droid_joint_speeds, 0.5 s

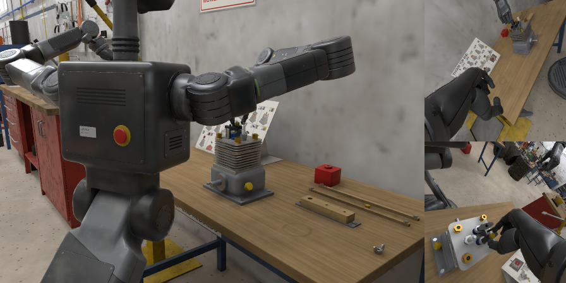R joints 117 47 -108 100 -44 65 120, 427 -128 1006, 0 0 -100, -21 98 0, 10, tips 15 29 125, 15 65 126, 6 44 74, -10 40 66, -21 39 59. L joints 138 76 -109 96 125 -83 -37, 412 362 1113, 0 0 -100, -50 87 1, 12, tips 17 -28 106, 17 -67 108, 6 -43 74, -10 -40 66, -21 -39 59. Torso joints 253. Base. Camera -688 -572 1233, 87 42 -24, 43 -90 -1

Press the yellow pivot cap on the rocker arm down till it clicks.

[0.03, 0.00, 0.02, -0.02, 0.02, 0.05, 0.02, 1.00, 0.000, 0.017, 0.000, 0.003, -0.018, 0.000, 0.000, 0.000, 0.000, 0.000, 0.000, 0.000, 0.000, 0.000, 0.000, 0.00, 0.00, 0.00, 0.00, 0.00, 0.00, 0.00, 0.87, 0.000, 0.000, 0.000, 0.000, 0.000, 0.000, 0.000, 0.000, 0.000, 0.000, 0.000, 0.000, 0.000, 0.000, 0.000, 0.000, 0.000, 0.000, 0.000]
